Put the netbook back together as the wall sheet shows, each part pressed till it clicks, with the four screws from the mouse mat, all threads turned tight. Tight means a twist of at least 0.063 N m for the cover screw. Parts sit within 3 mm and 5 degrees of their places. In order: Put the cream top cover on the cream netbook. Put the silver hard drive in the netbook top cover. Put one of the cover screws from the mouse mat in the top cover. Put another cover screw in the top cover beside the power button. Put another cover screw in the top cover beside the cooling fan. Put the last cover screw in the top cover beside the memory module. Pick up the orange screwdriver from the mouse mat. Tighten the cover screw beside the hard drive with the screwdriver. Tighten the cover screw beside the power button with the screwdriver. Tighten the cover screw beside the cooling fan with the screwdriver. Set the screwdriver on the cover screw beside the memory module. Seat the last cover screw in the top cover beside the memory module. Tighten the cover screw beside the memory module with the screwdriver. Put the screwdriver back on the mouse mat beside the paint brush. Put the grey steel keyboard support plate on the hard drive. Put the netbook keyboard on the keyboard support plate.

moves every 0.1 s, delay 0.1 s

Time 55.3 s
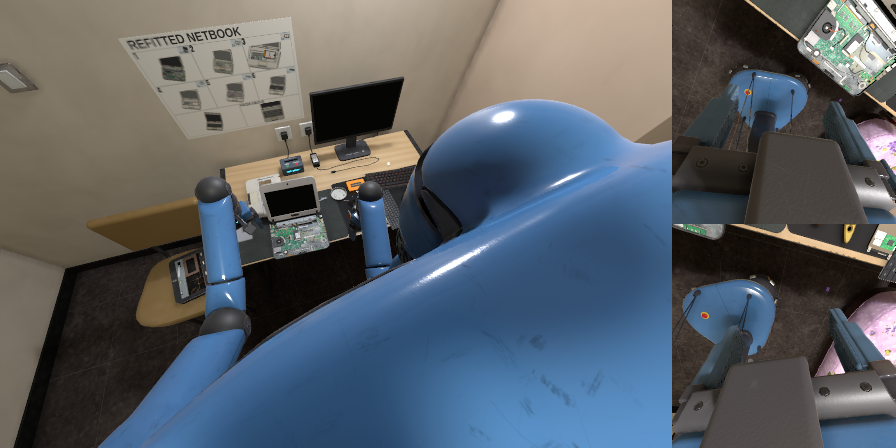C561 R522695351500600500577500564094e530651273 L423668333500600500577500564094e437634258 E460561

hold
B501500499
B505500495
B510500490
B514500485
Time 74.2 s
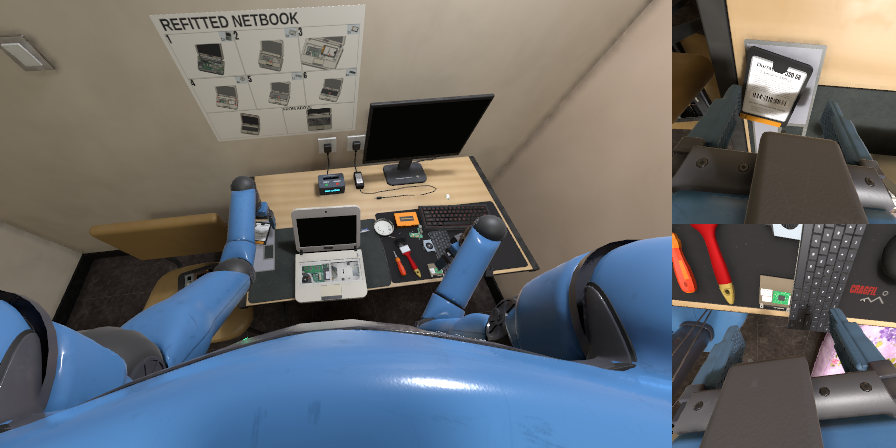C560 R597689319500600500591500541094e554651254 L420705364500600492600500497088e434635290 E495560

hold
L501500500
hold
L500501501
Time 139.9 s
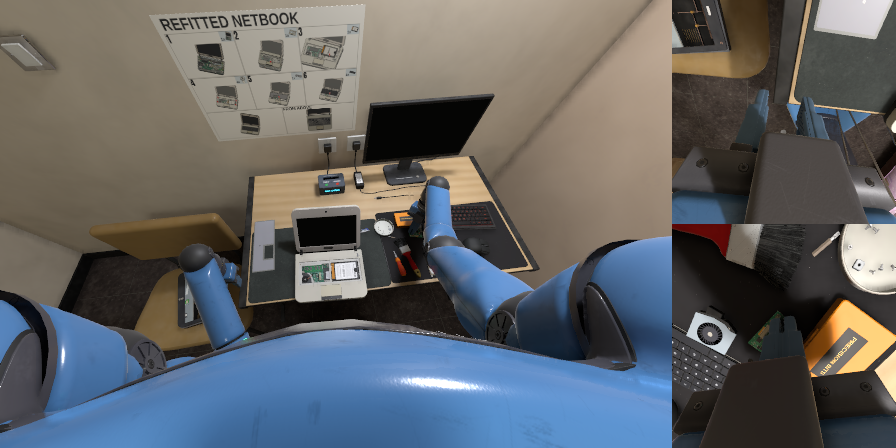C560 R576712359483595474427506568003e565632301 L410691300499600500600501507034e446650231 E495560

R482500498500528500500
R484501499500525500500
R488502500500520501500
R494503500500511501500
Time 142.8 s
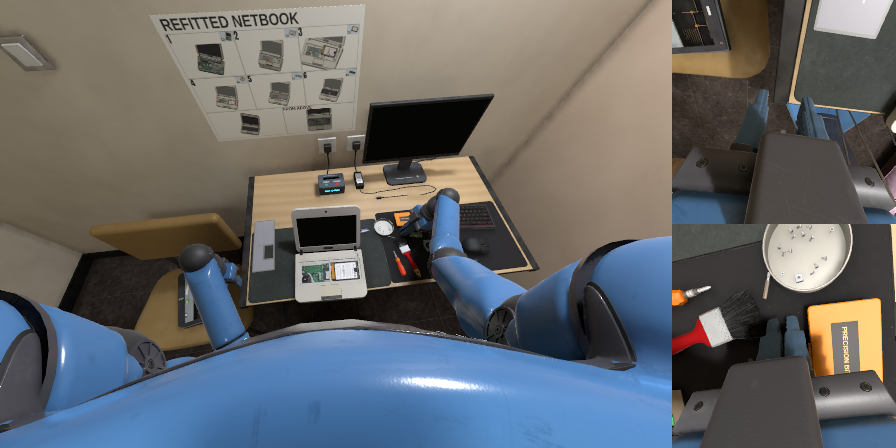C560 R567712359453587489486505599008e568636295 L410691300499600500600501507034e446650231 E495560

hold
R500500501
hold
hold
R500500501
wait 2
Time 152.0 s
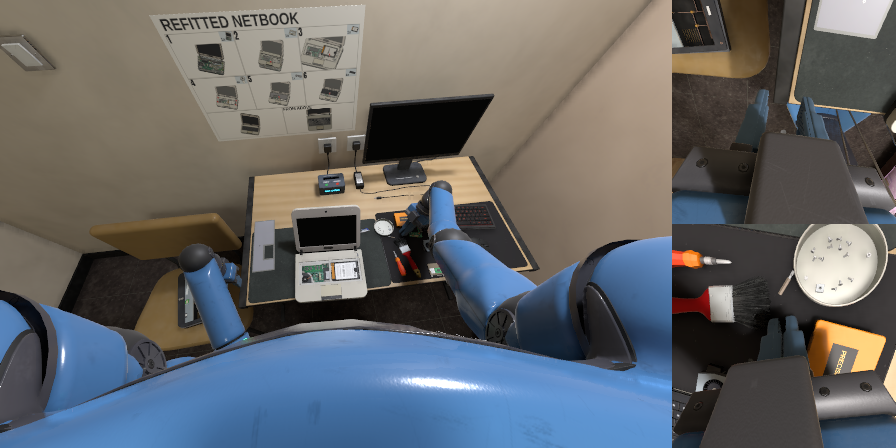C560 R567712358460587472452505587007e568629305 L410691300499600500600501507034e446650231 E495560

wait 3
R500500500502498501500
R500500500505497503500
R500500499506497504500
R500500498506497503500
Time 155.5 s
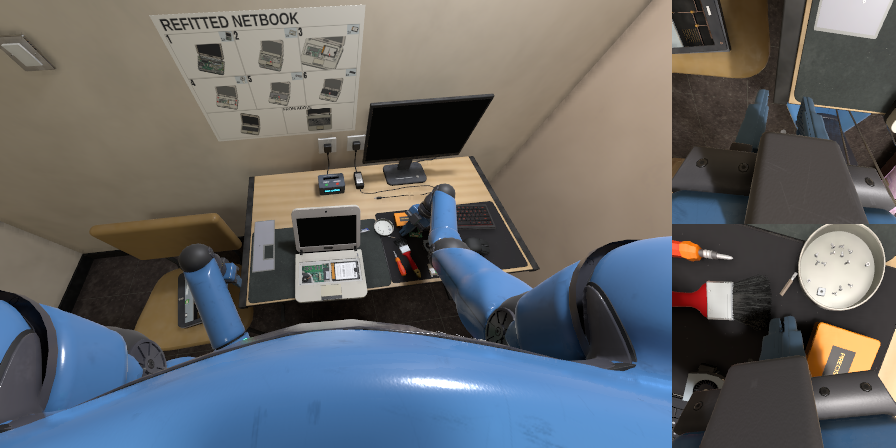C560 R567712358456587478447495585003e568632300 L410691300499600500600501507034e446650231 E495560

R500500499500500500506
hold
R500500500
hold
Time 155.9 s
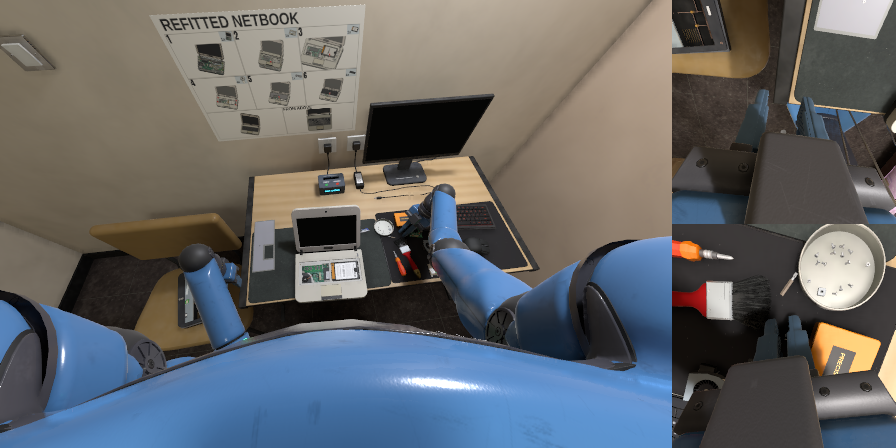C560 R567712358457587478447495585009e568632300 L410691300499600500600501507034e446650231 E495560

hold
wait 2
R500500501500505500500
R500500501500510500500
R501500501500512500500
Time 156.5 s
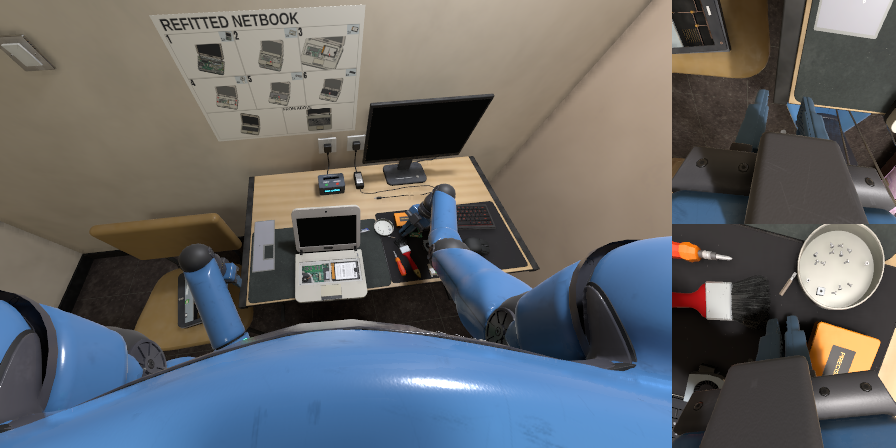C560 R567712358456587480450495586009e568633299 L410691300499600500600501507034e446650231 E495560

R501500501500512500500
R500500500500508500500
hold
hold
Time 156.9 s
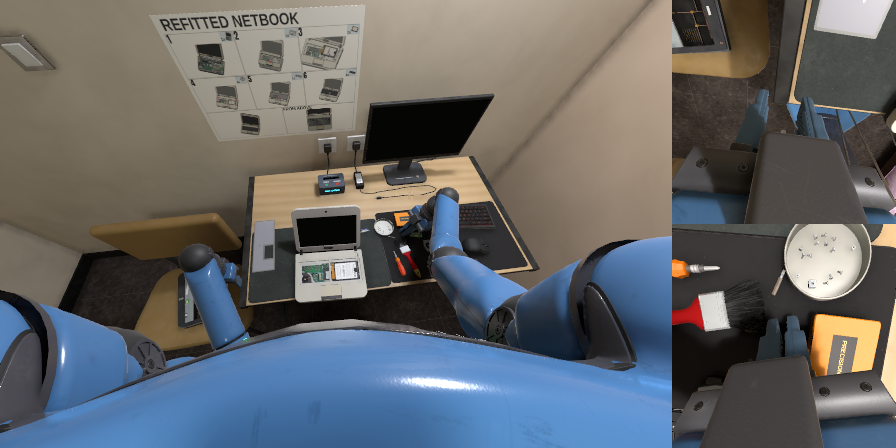C560 R567712359453587487464495593009e568635295 L410691300499600500600501507034e446650231 E495560

hold
R500500500500500500497
hold
hold
hold
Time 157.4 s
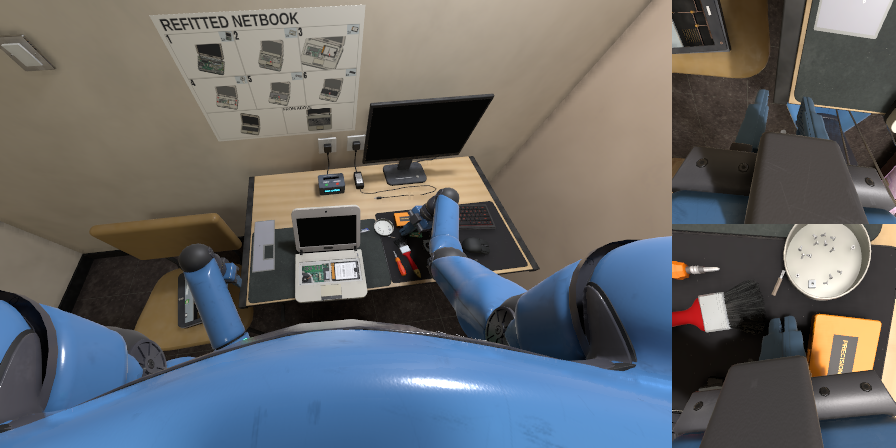C560 R567712358453587487464495593003e568636295 L410691300499600500600501507034e446650231 E495560

hold
hold
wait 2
R500493500
R499485499
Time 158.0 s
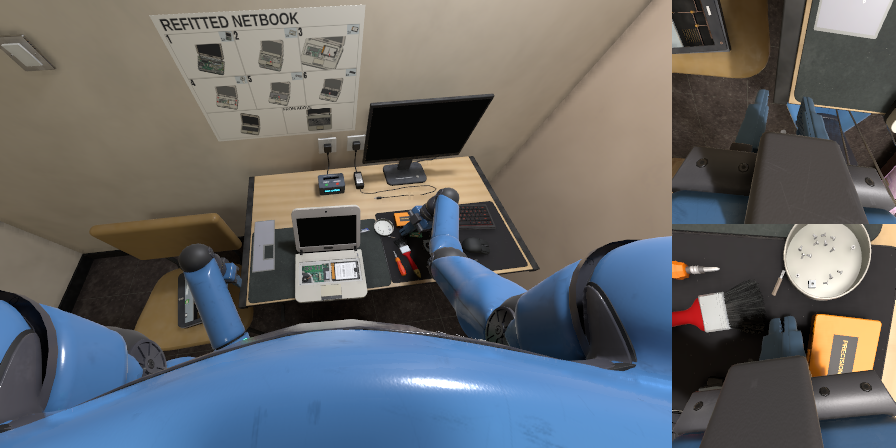C560 R567712358453587487464495593004e568636295 L410691300499600500600501507034e446650231 E495560

R492480494500501498500
R482479488498503495500
R471485479497506490500
R462493471497508487500
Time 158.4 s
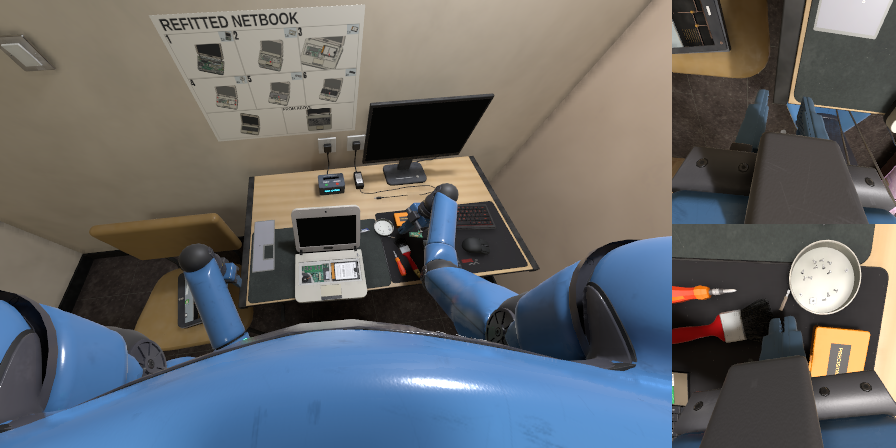C560 R562703355458590487468498595004e563640289 L410691300499600500600501507034e446650231 E495560

R458499467498509486500
R458500466500510485500
R459499465501509486500
R460498465502508487500
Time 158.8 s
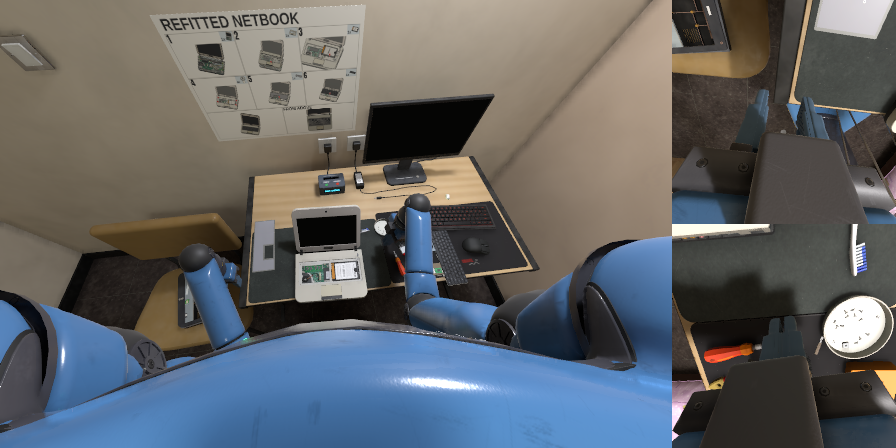C560 R544702341478597491482505598004e552648269 L410691300499600500600501507034e447650231 E495560

R460498465504506488500
R462498467505505489500
R469502472504503491500
R478506480503502494500
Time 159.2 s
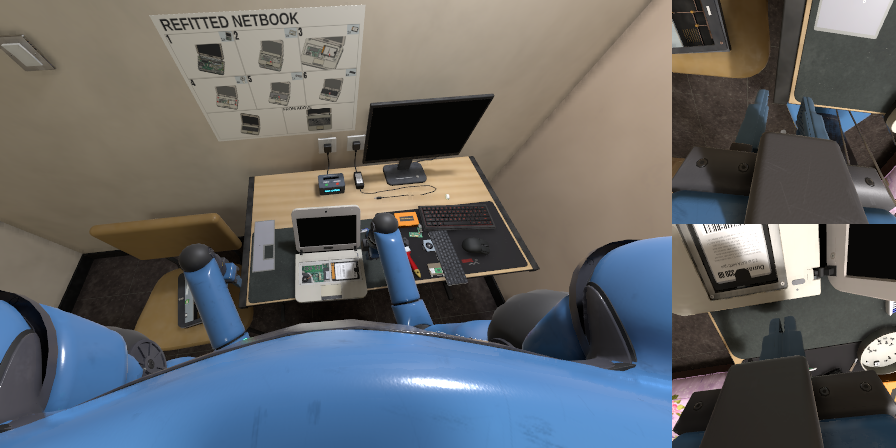C560 R527701326496600498492501600004e549651251 L410691300499600500600501507034e446650231 E495560

R488508490501501497500
R496509497
hold
hold
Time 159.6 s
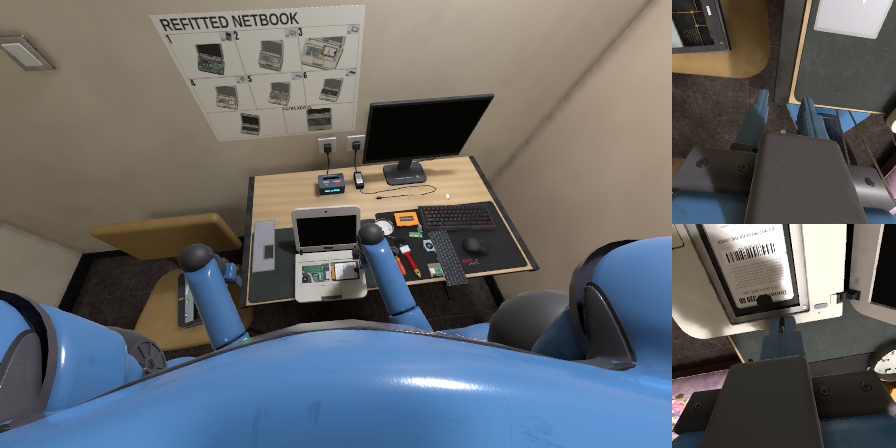C560 R522705322501600500493500600004e550651247 L410691300499600500600501507034e446650231 E495560

R500500500
hold
hold
R500502499
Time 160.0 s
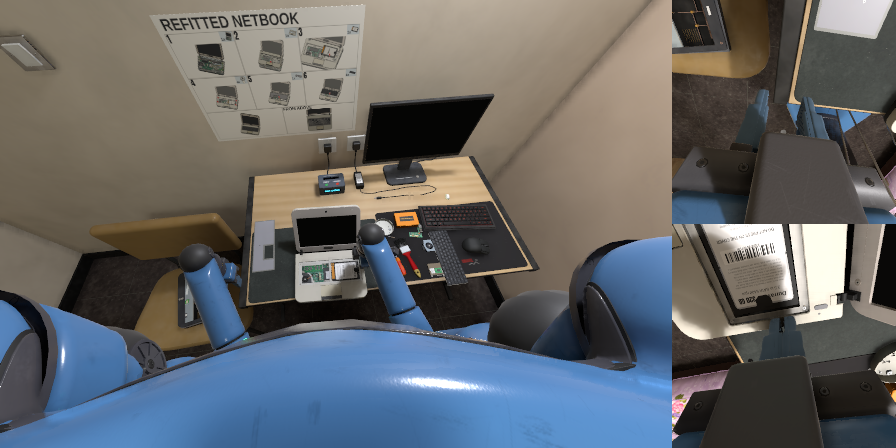C560 R522705322500600500493500600004e550651247 L410691300499600500600501507034e446650231 E495560

R499504499
R499505499
R499505499
R499503499
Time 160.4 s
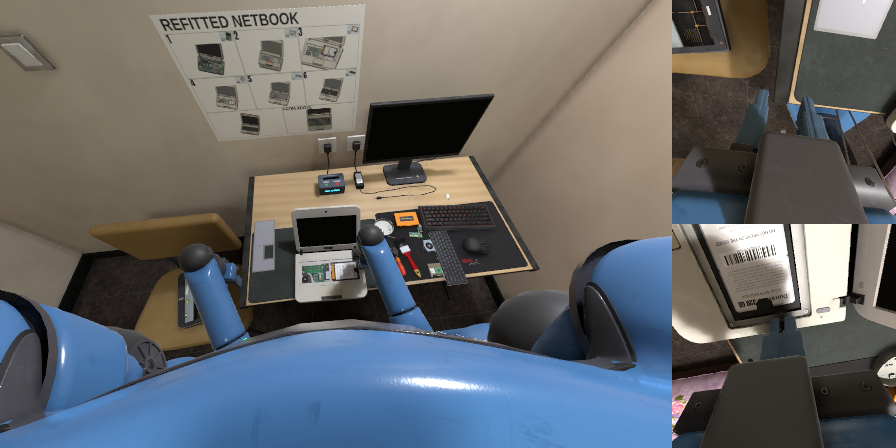C560 R522707322500600500493500600004e550651247 L410691300499600500600501507034e446650231 E495560

hold
hold
R499500499
R498500499
R498499500
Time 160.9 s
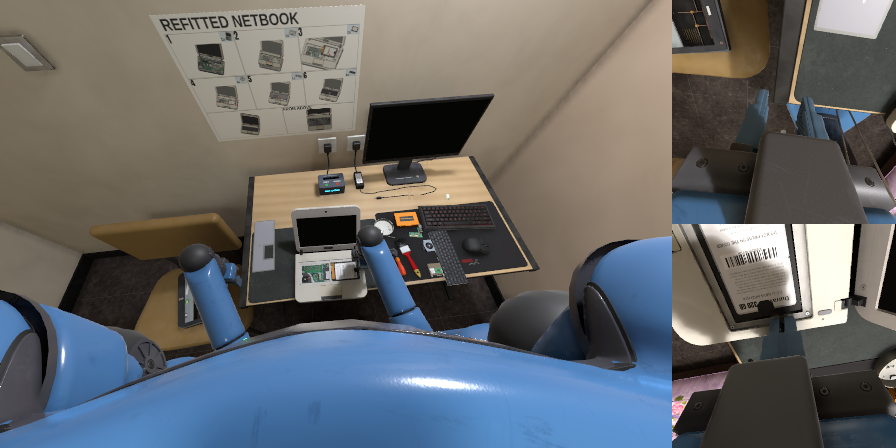C560 R522707321500600500493500600004e550651247 L410691300499600500600501507034e446650231 E495560

R498499500
R497499500
R497499500
hold
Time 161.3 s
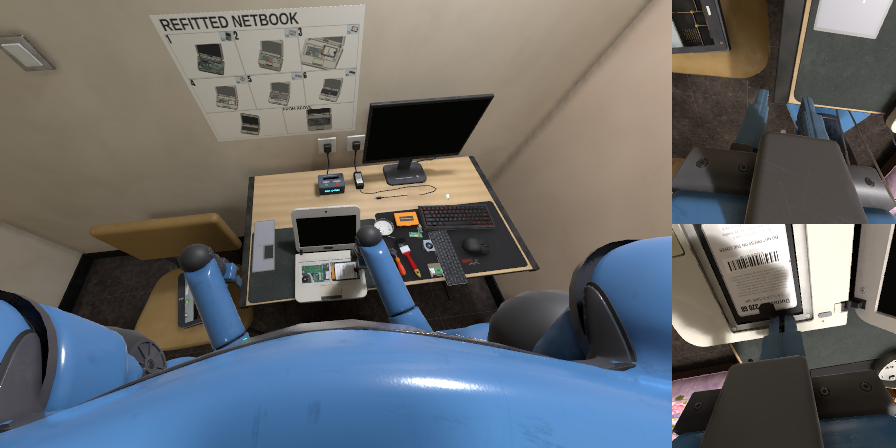C560 R521707321500600500493500600004e549651247 L410691300499600500600501507034e446650231 E495560

hold
R501500500
R502500500
hold
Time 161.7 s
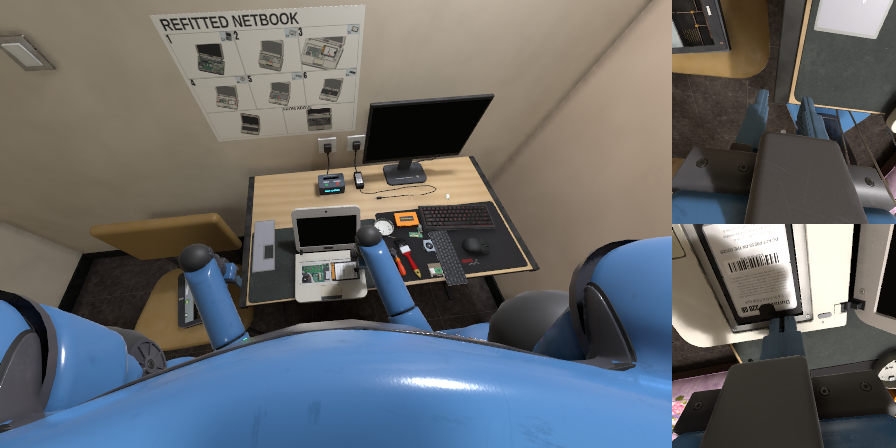C560 R521707321500600500493500600004e550651247 L410691300499600500600501507034e446650231 E495560

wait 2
R499500500
R498500500
R498500500
hold
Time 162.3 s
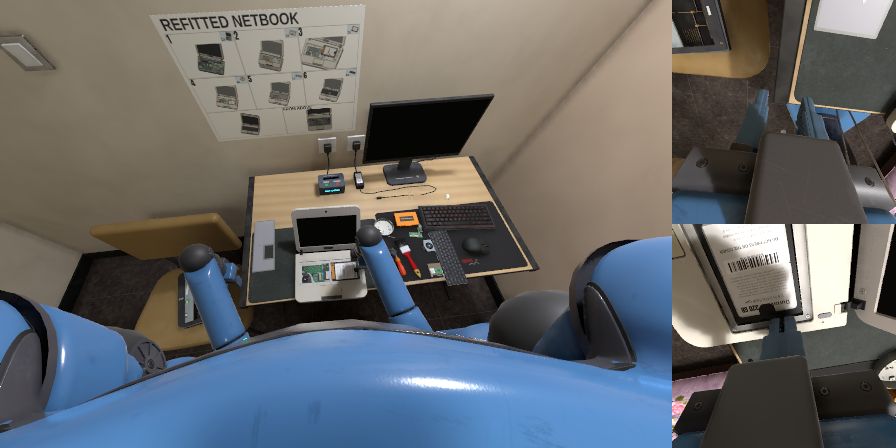C560 R521707321500600500493500600004e550651247 L410691300499600500600501507034e446650231 E495560

R499500500
hold
R501500500
R502500500
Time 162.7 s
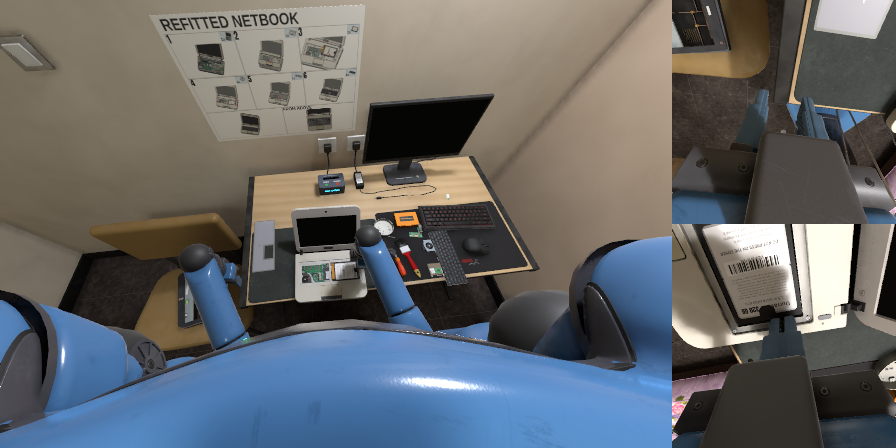C560 R520707321500600500493500600004e550651247 L410691300499600500600501507034e446650231 E495560

R502500500
hold
hold
hold
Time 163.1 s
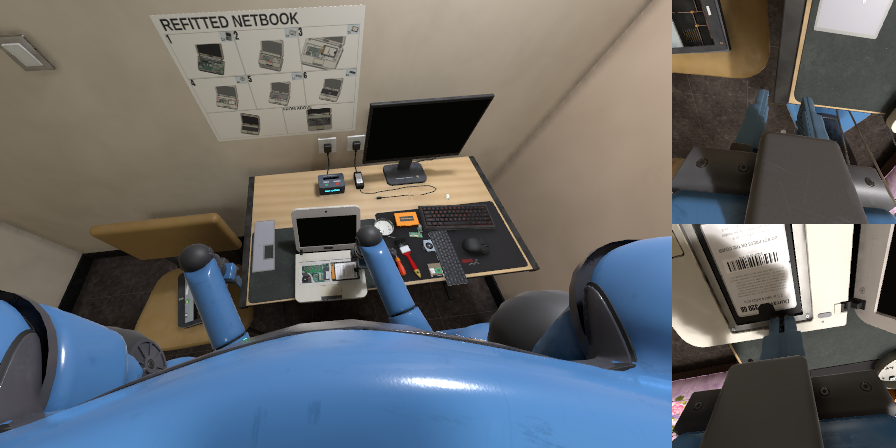C560 R521707322500600500493500600004e550651247 L410691300499600500600501507034e446650231 E495560

R500497500
R497494500
R482493501
R464493501
R453496501
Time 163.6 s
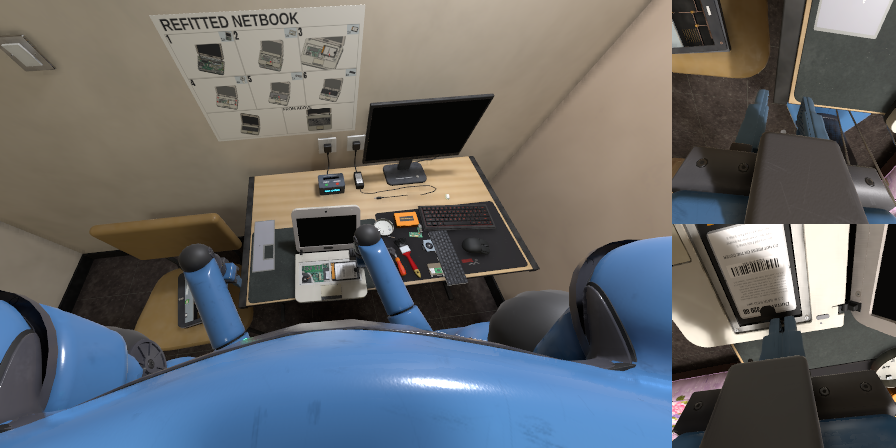C560 R518705322500600500493500600004e549651249 L410691300499600500600501507034e446650231 E495560

R448498501
R446499501
R445500501500500501500
R446500501
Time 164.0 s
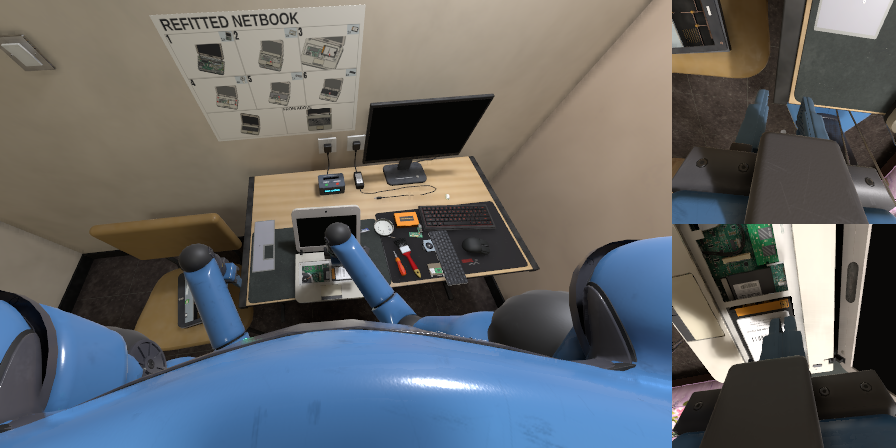C560 R496704322501600500493500600004e542650258 L410691300499600500600501507034e446650231 E495560

R447499501
R450500502
R455501501
R466502501
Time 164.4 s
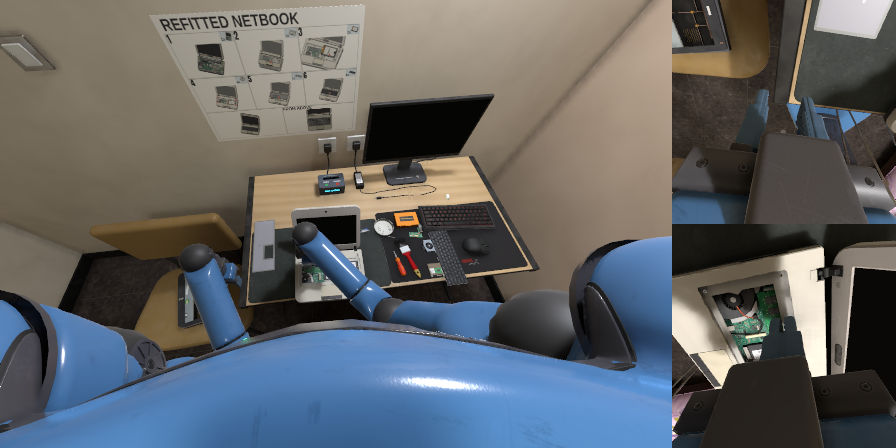C560 R472704323500600500493500600004e529647267 L410691300499600500600501507034e446650231 E495560

R477503501
R485503500
R490502500
hold
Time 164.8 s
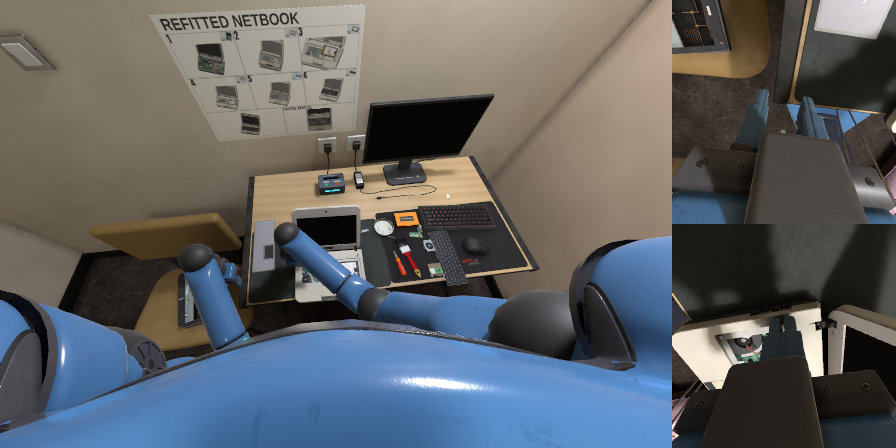C560 R461705323500600500493500600004e522643272 L410691300499600500600501507034e447650231 E495560

R499500500
hold
hold
R500502500
R499504500
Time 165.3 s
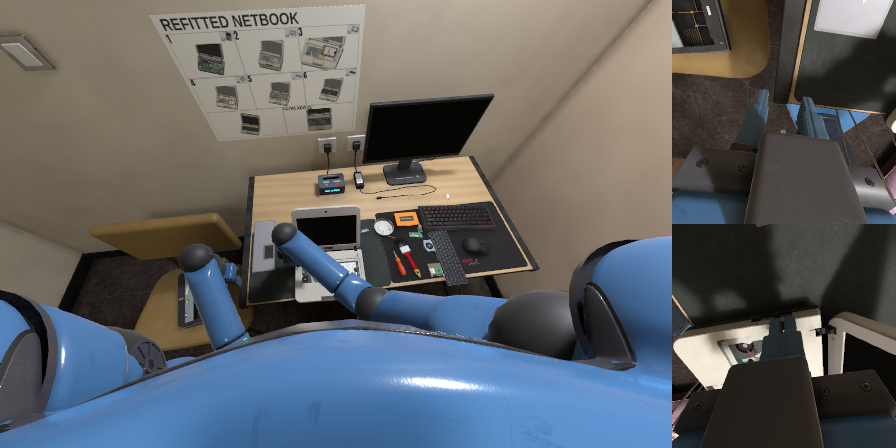C560 R459706323500600500493500600004e521643272 L410691300499600500600501507034e446650231 E495560

R499503499
hold
hold
hold
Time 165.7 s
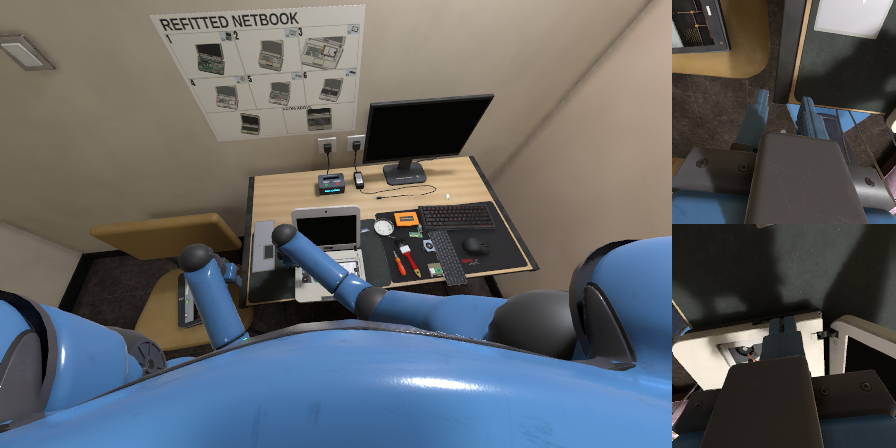C560 R459707323500600500493500600004e521643272 L410691300499600500600501507034e446650231 E495560

R501500500
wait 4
R500500501
hold
hold
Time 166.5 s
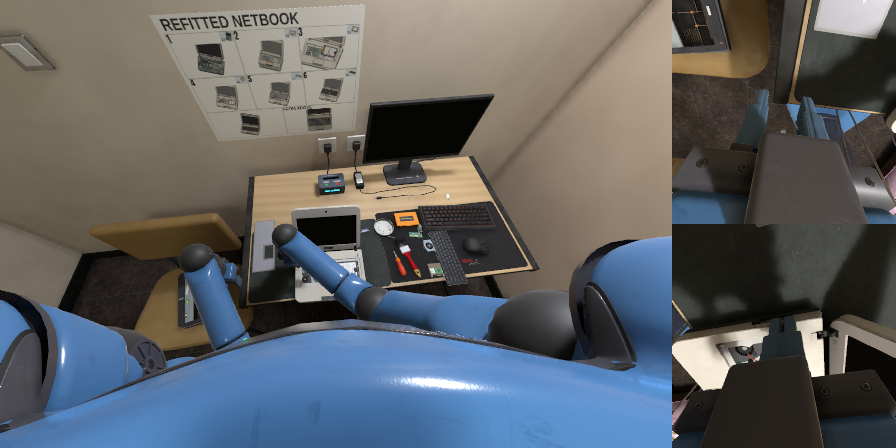C560 R459707323500600500493500600004e521643272 L410691300499600500600501507034e446650231 E495560

hold
hold
R500499499
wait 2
R501500500
hold
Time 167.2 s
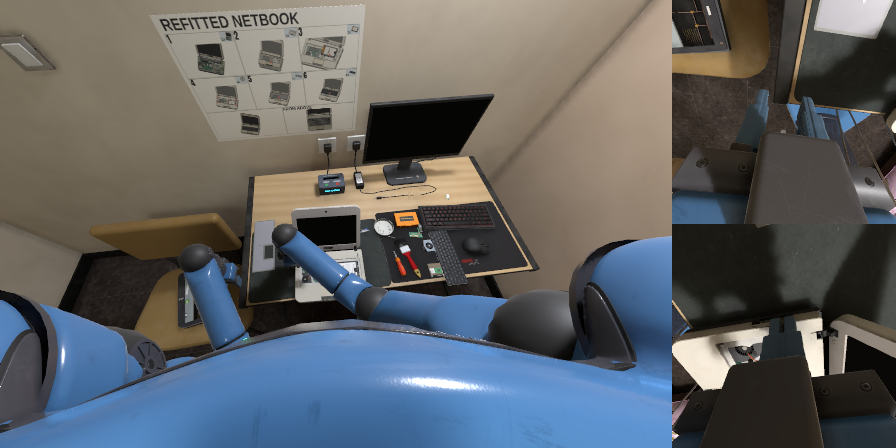C560 R459707323500600500493500600004e521643272 L410691300499600500600501507034e446650231 E495560

R500500500500500500506
hold
hold
hold
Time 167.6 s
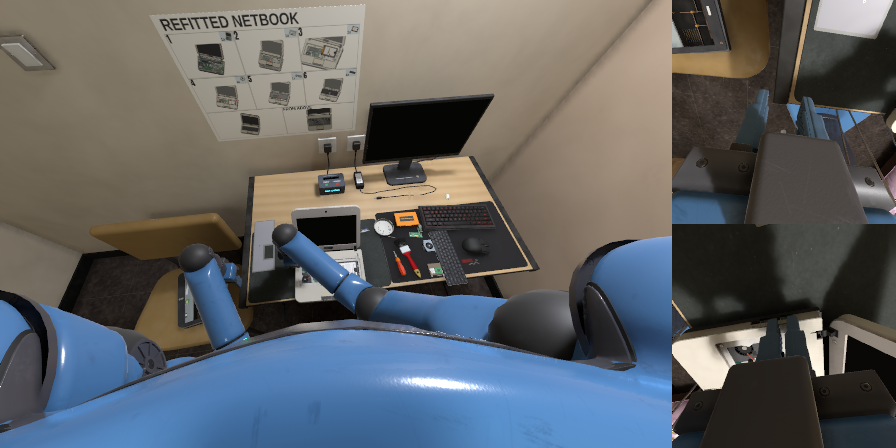C560 R459707323500600500493500600009e521643272 L410691300499600500600501507034e446650231 E495560

hold
hold
R500497500500500500535
R500495500500498500500
R499496499500487500500
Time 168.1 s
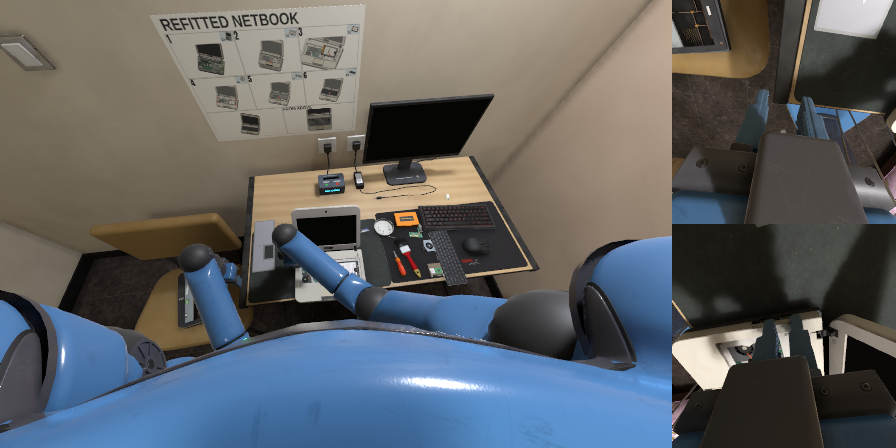C560 R459706323500600500493500600023e521643272 L410691300499600500600501507034e446650231 E495560

R499497498500475500500
R498498498500467500500
R497499498500463500500
R497499498500462500500
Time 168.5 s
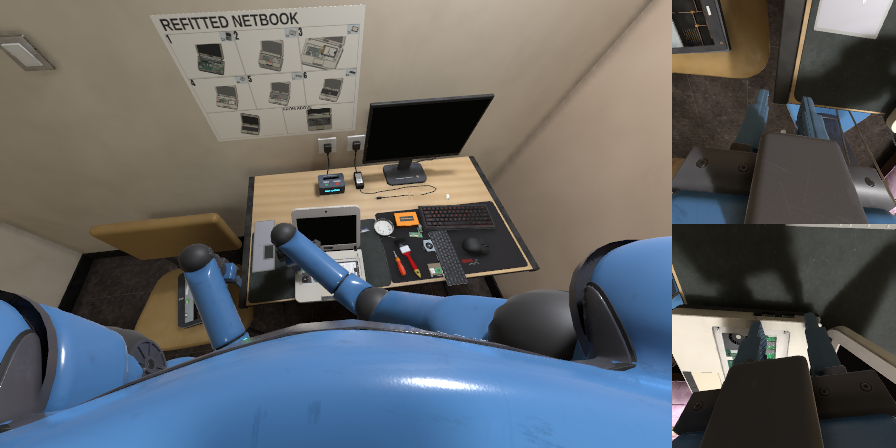C560 R459705323500600500460500592044e521643272 L410691300499600500600501507034e446650231 E495560

R497500498501461500500
R497500498501460500500
R497500497500461500500
R497499497500461500500
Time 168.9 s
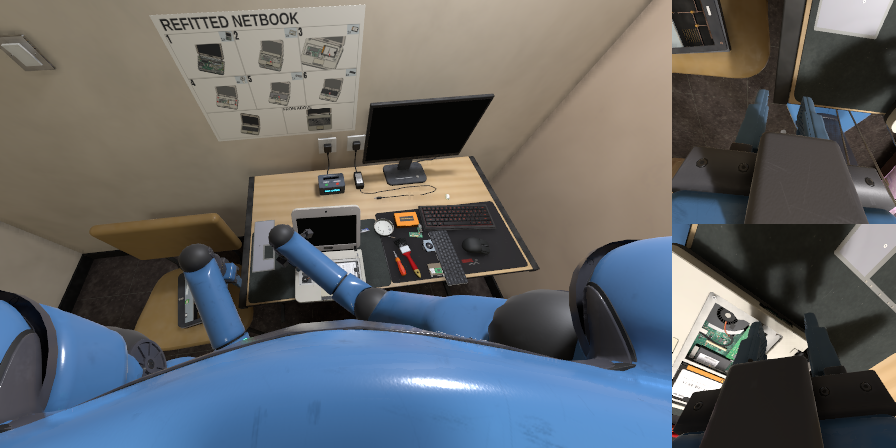C560 R458705322500600500415500553044e520643271 L410691300499600500600501507034e446650231 E495560

R497499498500462500500
R498500499500470500500
R499500499500480500500
R500500499500490500500
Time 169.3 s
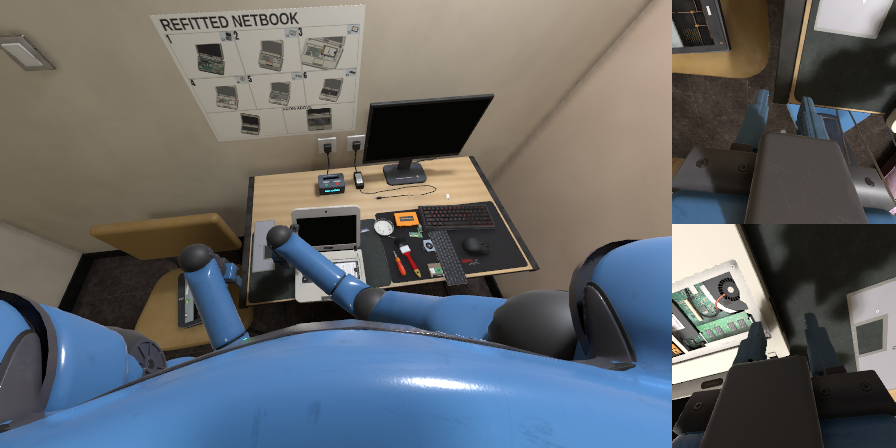C560 R456705321500600500400500502044e519643271 L410691300499600500600501507034e446650231 E495560

hold
hold
R499501500
R498503501
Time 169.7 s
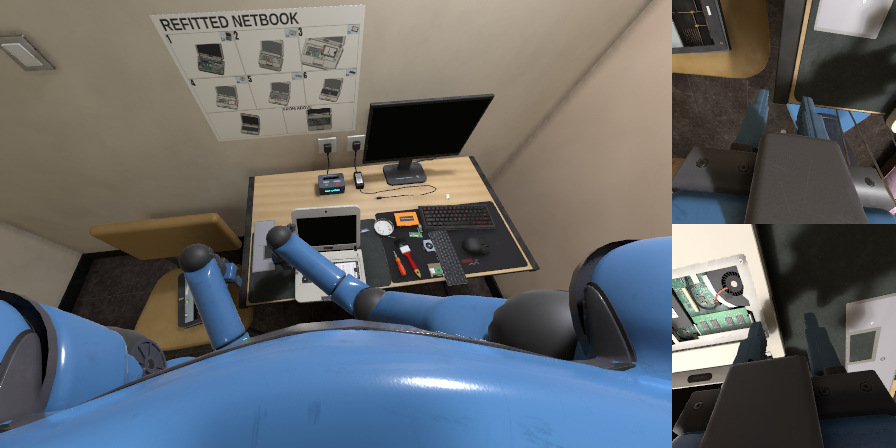C560 R456705321500600500400500493044e519643271 L410691300499600500600501507034e446650231 E495560

R498504501
R499503500
R500502499
hold
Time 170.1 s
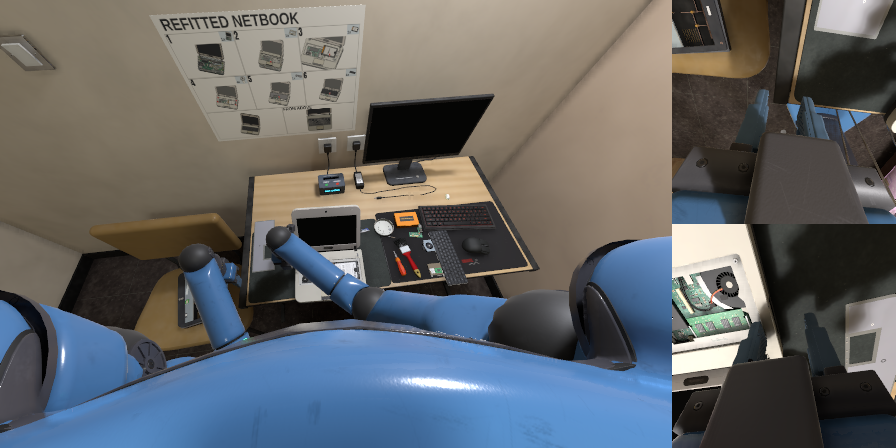C560 R456707321500600500400500493044e519642272 L410691300499600500600501507034e446650231 E495560

R501501500
hold
R500501500
hold
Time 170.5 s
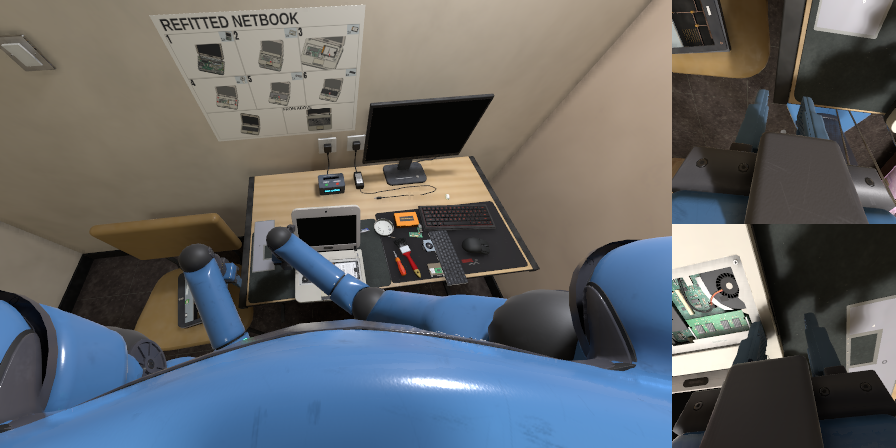C560 R456707321500600500400500493044e519642272 L410691300499600500600501507034e446650231 E495560

hold
R501500499
hold
R501500499
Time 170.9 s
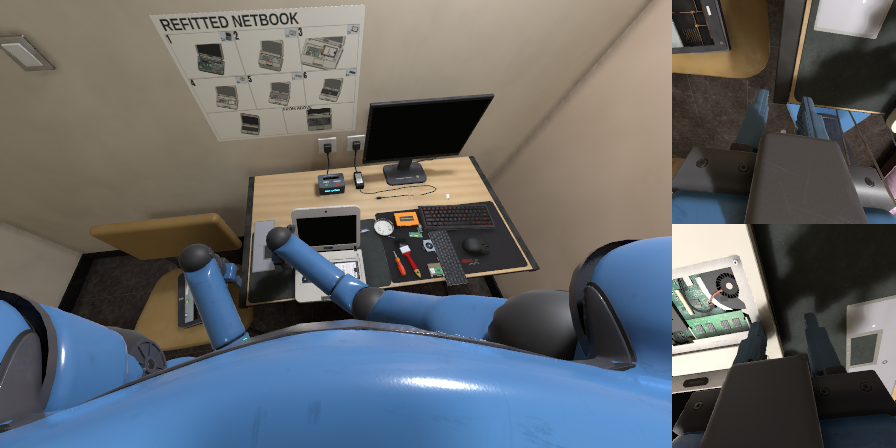C560 R456707321500600500400500493044e519642272 L410691300499600500600501507034e446650231 E495560

R502501499
hold
R501501499
hold
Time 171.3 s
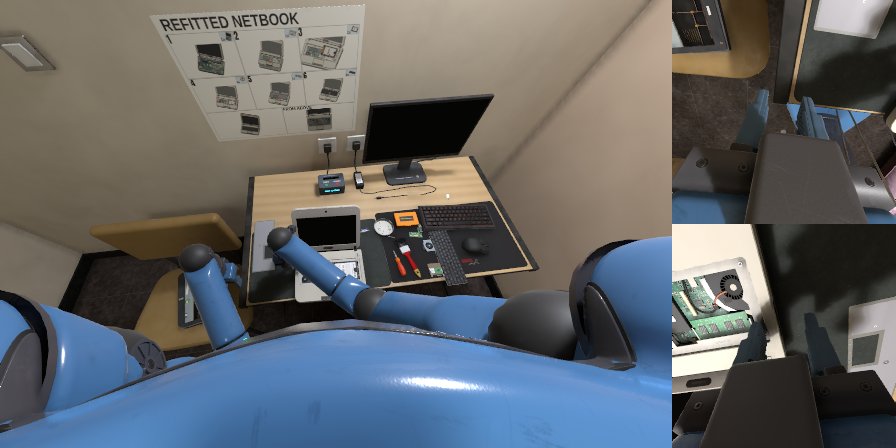C560 R456707321500600501400500493044e519643271 L410691300499600500600501507034e446650231 E495560

R500501500
hold
hold
hold
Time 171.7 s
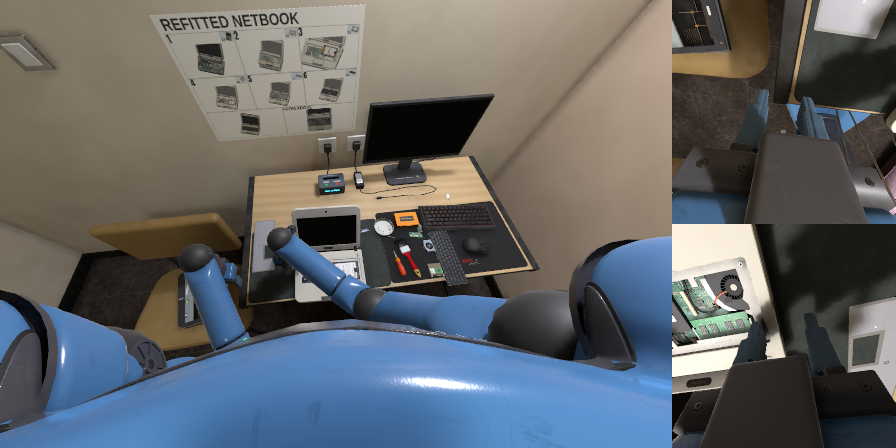C560 R457707320500600500400500493044e519643271 L410691300499600500600501507034e446650231 E495560

hold
hold
hold
L500500500500512500500
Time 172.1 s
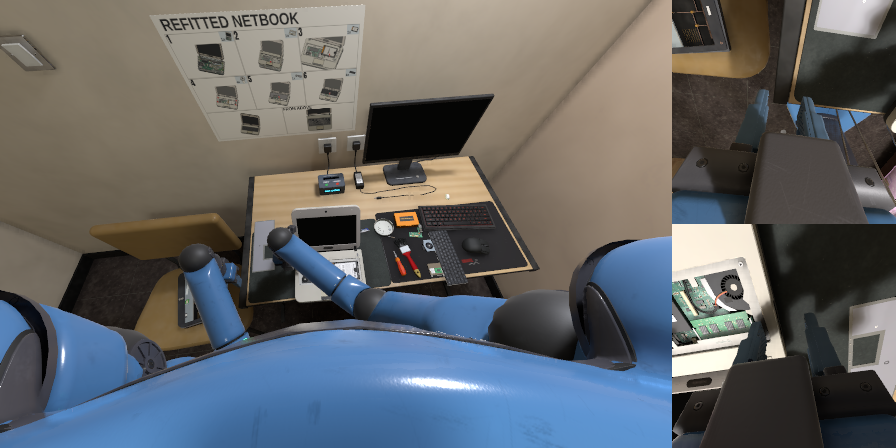C560 R457707321500600500400500493044e519643271 L410691300499600500600501507034e446650231 E495560

L500500500500524500500
L500500500500528500500
L500500500500526500500
L500499500500516500500
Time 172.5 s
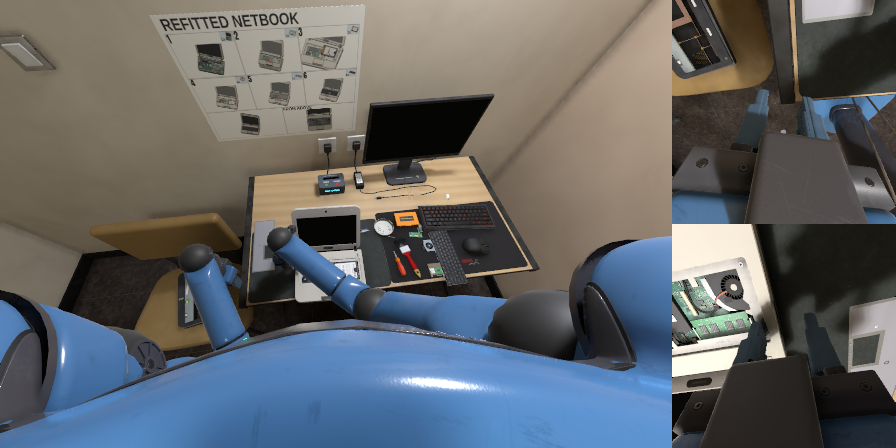C560 R457707321500600500400500493044e519643271 L410691300499600500598501478034e446650231 E495560

hold
hold
hold
hold
hold
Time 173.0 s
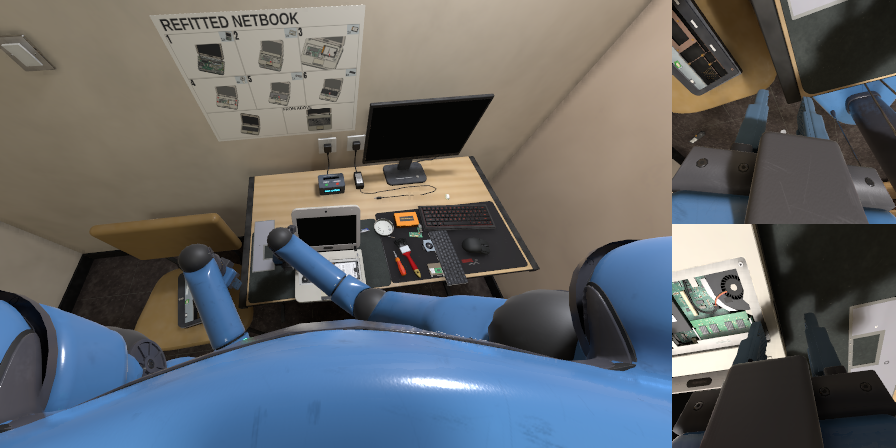C560 R457707321500600500400500493044e519643271 L410691300499600500593501464034e446650231 E495560

hold
R499501500
hold
hold
hold
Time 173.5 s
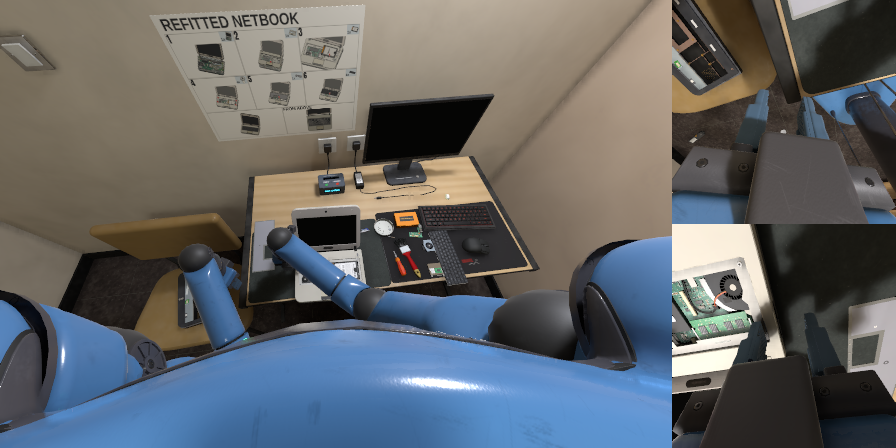C560 R456707321500600500400500493044e519643271 L410691300499600500594501465034e446650231 E495560

hold
hold
hold
hold
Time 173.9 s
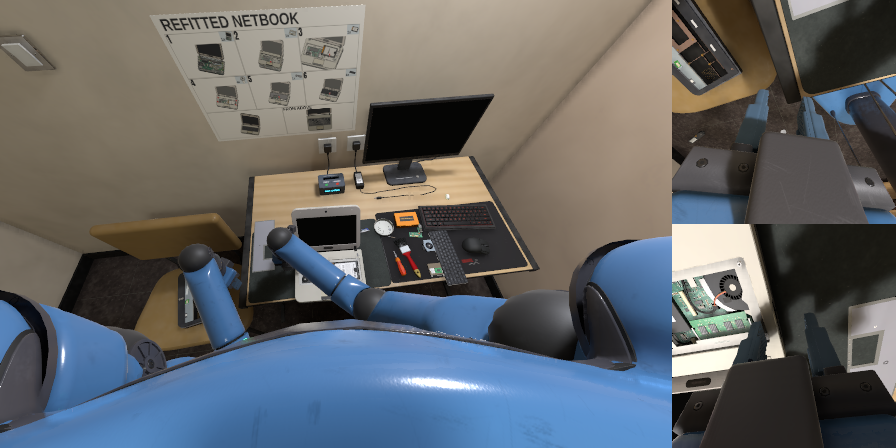C560 R456707321500600500400500493044e519643271 L410691300499600500594501465034e446650231 E495560

R501501500
hold
R501501500
R501501500
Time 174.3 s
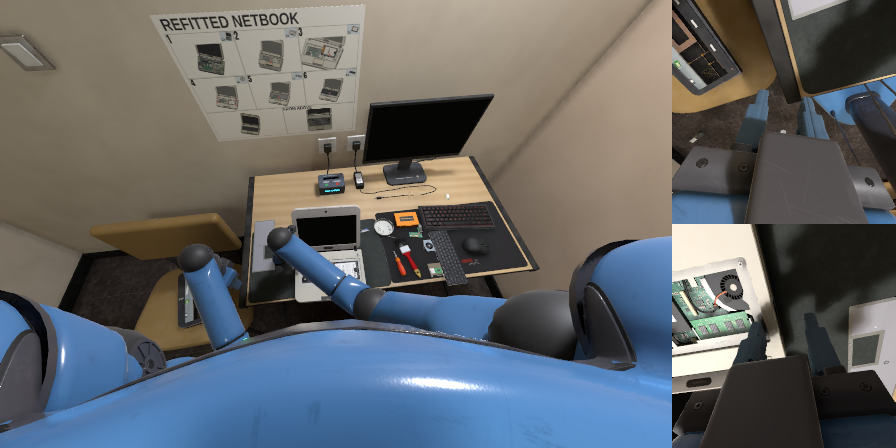C560 R457707321500600500400500493044e519643271 L410691300499600500594501465034e446650231 E495560

hold
R501501501
hold
R501501500
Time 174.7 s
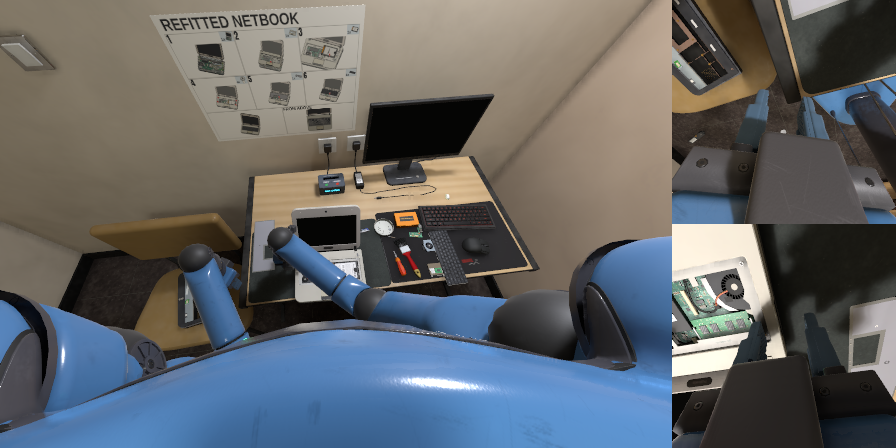C560 R457707321500600500400500493044e520643271 L410691300499600500594501465034e446650231 E495560

hold
hold
hold
R501501500
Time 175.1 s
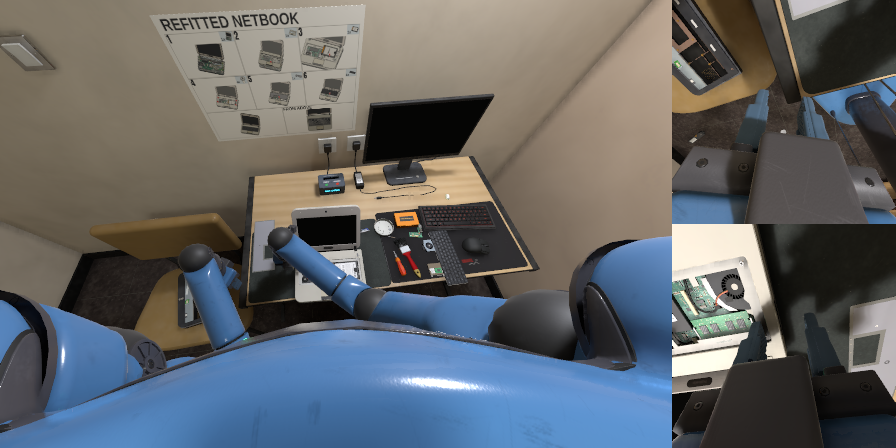C560 R457707321500600500400500493044e520643271 L410691300499600500594501465034e446650231 E495560

hold
hold
hold
R502501500
